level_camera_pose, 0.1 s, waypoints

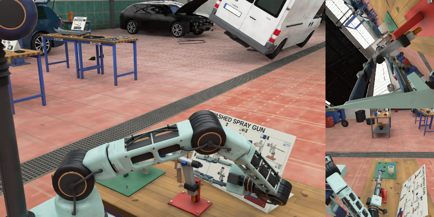R 134 569 1091, -80 0 61, -24 92 -31, 45. Base. Camera 743, 0 31 95, 100 0 0
R533642523420500561476592469045 B500500500

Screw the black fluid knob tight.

R534642523420500561478593471045
